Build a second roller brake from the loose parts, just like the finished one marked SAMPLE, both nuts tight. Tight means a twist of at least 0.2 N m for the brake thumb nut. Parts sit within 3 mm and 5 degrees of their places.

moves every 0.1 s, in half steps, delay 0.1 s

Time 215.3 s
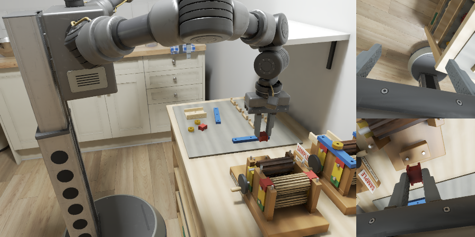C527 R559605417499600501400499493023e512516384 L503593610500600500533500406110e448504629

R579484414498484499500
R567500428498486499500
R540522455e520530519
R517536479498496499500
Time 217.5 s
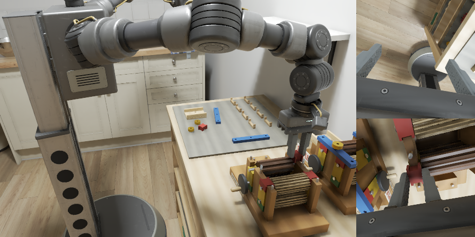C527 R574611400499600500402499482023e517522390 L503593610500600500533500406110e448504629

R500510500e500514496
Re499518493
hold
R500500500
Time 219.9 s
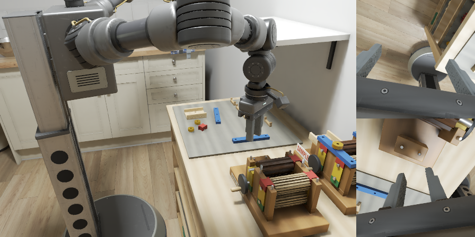C527 R549610423500600499435500424034e511519381 L503593610500600500533500406110e448504629

R423538609501426503500
R430536613502426501500
R436536615502428501500e548504591
R440536620502428501500e549504607
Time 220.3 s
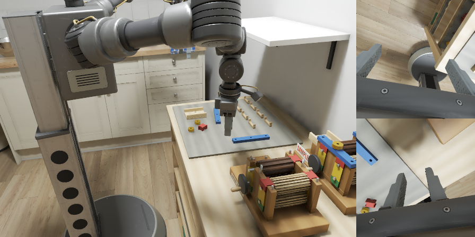C527 R534617445500600499479499402034e518520391 L503593610500600500533500406110e448504629

R448536622502428501500
R454534623502428501500
R460534625502428501500
R466534626502428501500e523520637
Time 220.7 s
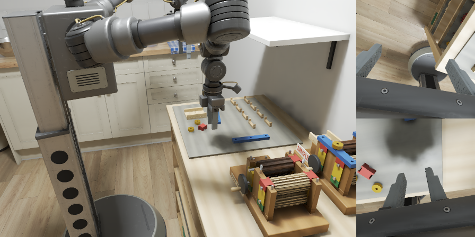C527 R523625472500600499535500406034e529523421 L503593610500600500533500406110e448504629

R473534621500432500500
R479532610500438500500
R485534580503456499500
R491532545503474499500
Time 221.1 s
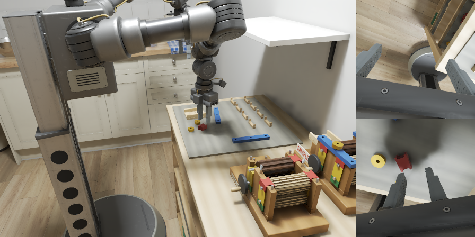C527 R519632494500600499570500428034e530528444 L503593611500600500533500406110e448504629

R496522516
hold
hold
R500500500500500500500
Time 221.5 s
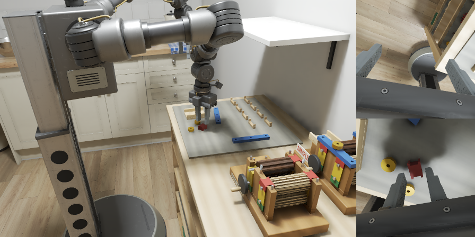C527 R518635496500600500573500431034e530530447 L503593610500600500533500406110e448504629

hold
hold
R501510498500502500500
R500520500
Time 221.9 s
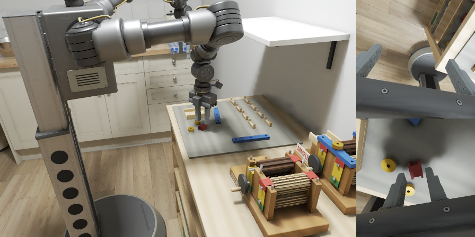C527 R518635496500600500573500431034e530530447 L503593611500600500533500406110e448504629

R500528500500502500500
R500526500
R500516500
hold
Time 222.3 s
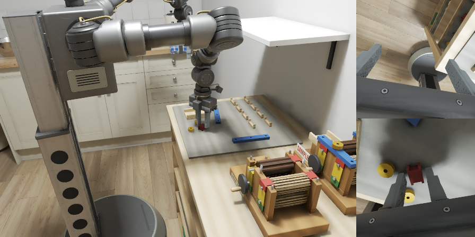C527 R519640496500600500572500431034e530534448 L503593611500600500533500406110e448504629

hold
R500498500500500500466
hold
hold
hold
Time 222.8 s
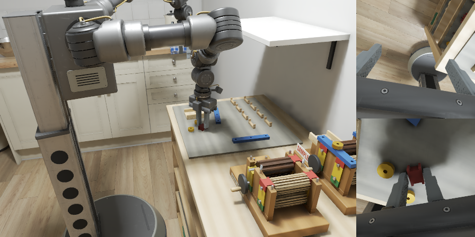C527 R519640496500600500572500431023e530535448 L503593610500600500533500406110e448504629

hold
R498502499
hold
R500502500
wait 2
R499484497
R503464490
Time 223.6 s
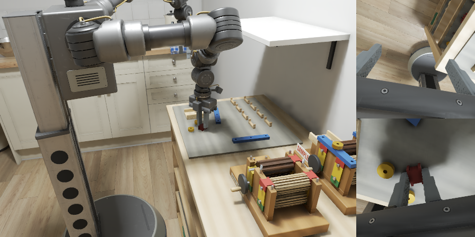C527 R519640496500600500572500431023e530535448 L503593610500600500533500406110e448504629

R512450459500490500500e500450455
R520448425500480500500
R528452395500472500500
R531456384500470500500
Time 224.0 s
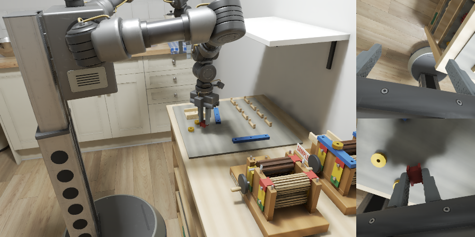C527 R520632489500600500576500435023e530527440 L503594611500600500533500406110e448504629

R532458377499468502500e481480363
R531458379499468502500e471484365
R532458382500468500500
R530458381498468499500
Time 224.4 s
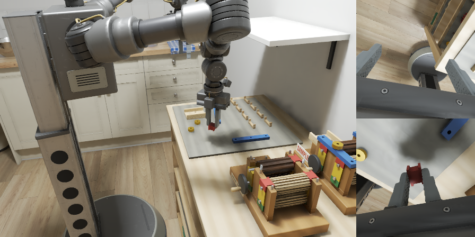C527 R527623465500600500588500453023e527521413 L503593610500600500533500406110e448504629

R530456381498468499500
R533456380498466499500
R534458378500466500500
R533458380500468500500e436488412
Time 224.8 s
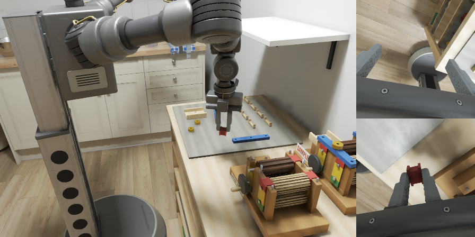C527 R533614442500600500596500474023e516518390 L503593610500600500533500406110e448504629

R531458379497468501500
R533460380498468499500
R533464380498468499500
R534470378498468499500
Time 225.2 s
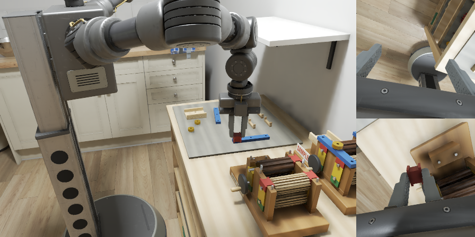C527 R539606418500600501600500495023e504517373 L503593610500600500533500406110e448504629

R529484392497470501500
R523500413497476501500
R514520449498486499500
R508532479e499508497
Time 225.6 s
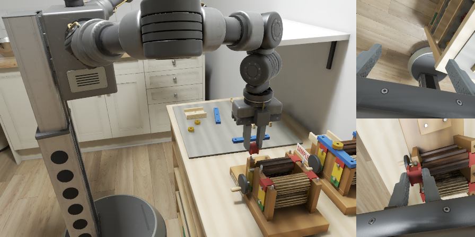C527 R545603396500600501599500517023e495521364 L503593610500600500533500406110e448504629

R501530498498498499500
R502516501
hold
R500502500
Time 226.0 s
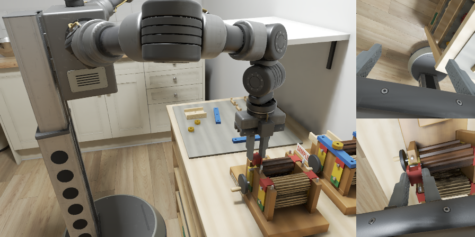C527 R546608394500600500598500518023e496521365 L503593610500600500533500406110e448504629

hold
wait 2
R499500502
R499502502
R499504502
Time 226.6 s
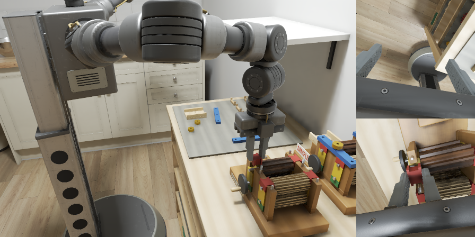C527 R546609395500600500598500518023e496521365 L503593610500600500533500406110e448504629

R500506500
R500508500
R500508500
R500506500
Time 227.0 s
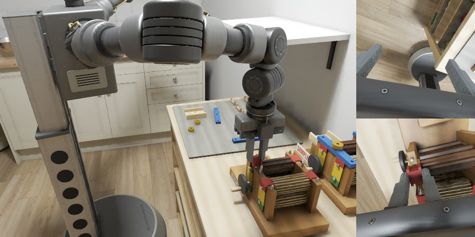C527 R546610395500600500598500518023e496522365 L503593610500600500533500406110e448504629

R500506500
R499506502
R499506502
R500506500
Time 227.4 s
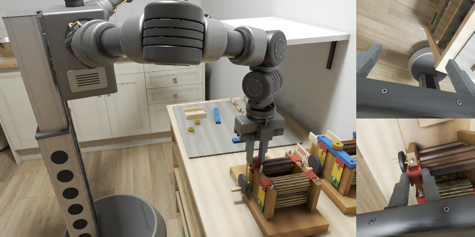C527 R546611395500600500598500518023e497522365 L503593610500600500533500406110e448504629

R500506500
R500506500
hold
hold
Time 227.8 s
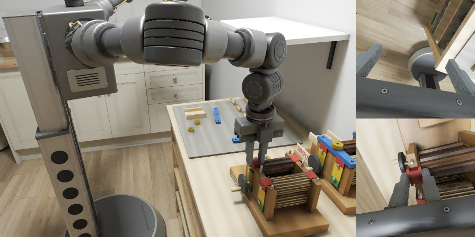C527 R546612395500600500598500518023e497523365 L503593610500600500533500406110e448504629

hold
R500500500500500500510
R500500500500500500508
hold
hold
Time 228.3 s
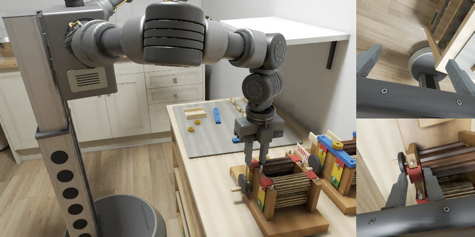C527 R546613395500600500598500518033e497523365 L503593610500600500533500406110e448504629

hold
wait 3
R498478499
R497458505500500500507
R491456540500502500500
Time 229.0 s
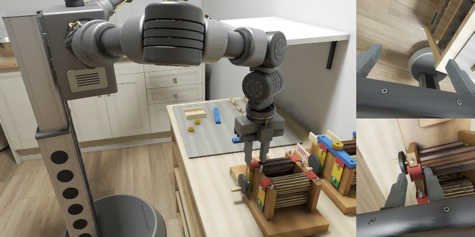C527 R546610395500600500598500518031e497522365 L503593610500600500533500406110e448504629

R485474580500504500500
R480496611500506500500
R478514625499506502500
R478526630499506502500
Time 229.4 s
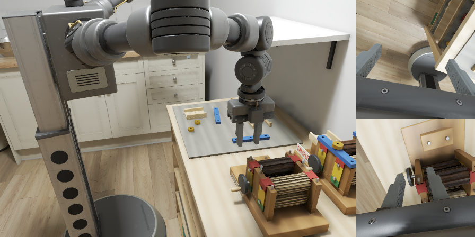C527 R542607414500600499599500514038e503518372 L503593610500600500533500406110e448504629

R479528632500506500500
R478528634503508499500e564492590
R479526632503508499500
R481526631502506501500
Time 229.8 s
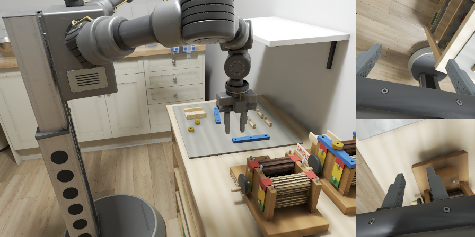C527 R538612439500600499600500510038e516517390 L503593610500600500533500406110e448504629

R484526635502506501500
R485526633502506501500
R488526632502506501500e540510625
R488526632501506498500
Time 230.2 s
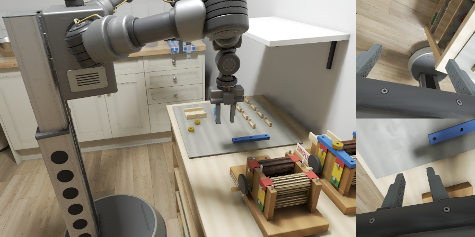C527 R535617463500600500600500506038e524518407 L503593610500600500533500406110e448504629

R491524634501506498500
R492524632500506500500
R497524631502508501500
R503526633
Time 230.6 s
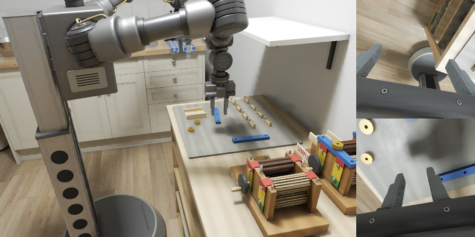C527 R534622492499600499600501501038e530523439 L503593611500600500533500406110e448504629

R508526631501506498500
R512524624501506498500
R515524613501506498500
R515526581
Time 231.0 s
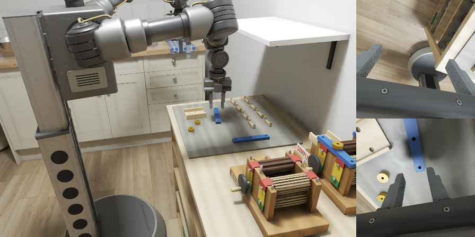C527 R535627517499600499600501497038e527530463 L503593611500600500533500406110e448504629

R512526548501502498500
R508518520
hold
hold
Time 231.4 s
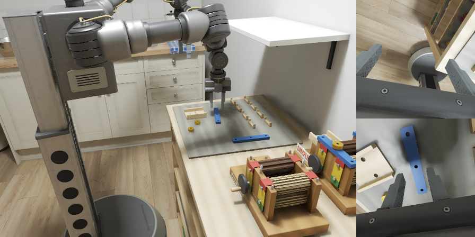C527 R537631524500600500600500496038e525533471 L503593610500600500533500406110e448504629

hold
hold
R500516500
R500530500
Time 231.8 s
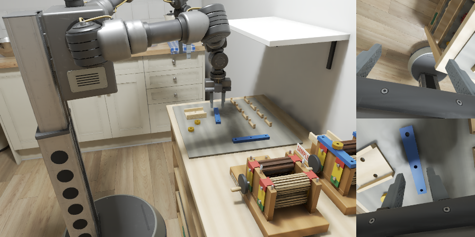C527 R537631523500600500600500496038e525533470 L503593611500600500533500406110e448504629

R499542497
R500540500
R498538499
R500532500
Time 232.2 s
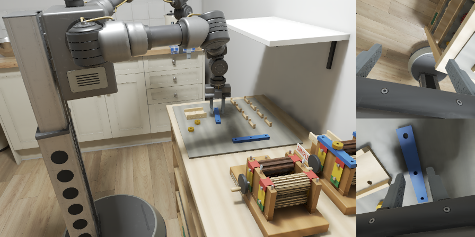C527 R537639523500600500600500496038e524538471 L503593610500600500533500406110e448504629

R500520500
hold
hold
R498500499500500500462
hold
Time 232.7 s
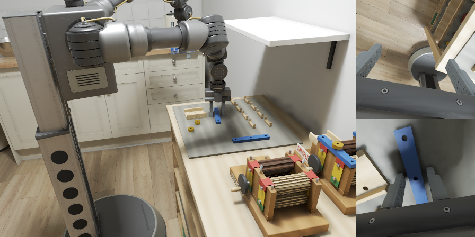C527 R537642523500600500600500496038e524542472 L503593610500600500533500406110e448504629

hold
hold
hold
hold
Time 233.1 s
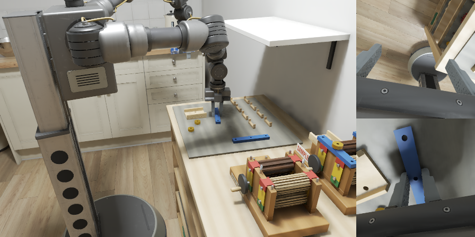C527 R537642523500600500600500496022e524542472 L503593610500600500533500406110e448504629

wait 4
R499480497
R499462488e507462486
R494454454e519454449
R486464421
R483488409
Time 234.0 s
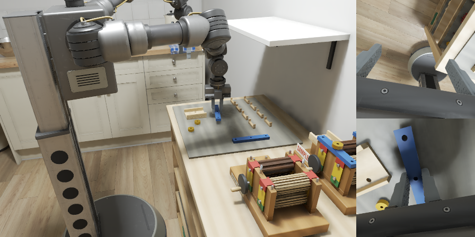C527 R536637520501600500600499496022e526536468 L503593611500600500533500406110e448504629

R486512421
R490534453
R496540482
R498528499
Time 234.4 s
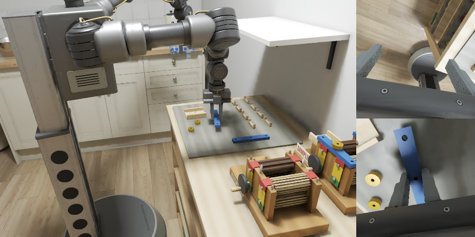C527 R534638505500600500600500496022e529535454 L503593610500600500533500406110e448504629

hold
R500500500
hold
hold
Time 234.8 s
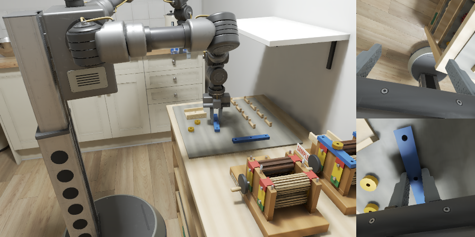C527 R533641505500600500600500496022e529538454 L503593611500600500533500406110e448504629

R500502500
R500504500
R500508500
R500508500
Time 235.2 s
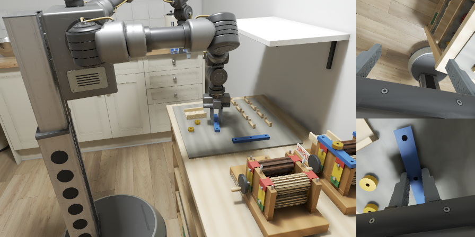C527 R533642505500600500600500496022e529538454 L503593611500600500533500406110e448504629

R500508500
R500500500
hold
hold
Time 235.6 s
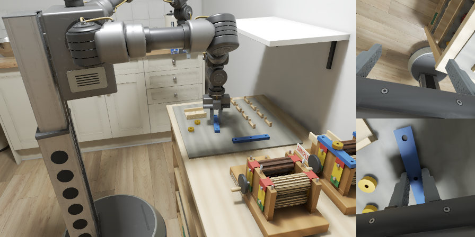C527 R533642505500600500600500496022e529539455 L503593610500600500533500406110e448504629

hold
hold
hold
R500500500500500500516
hold
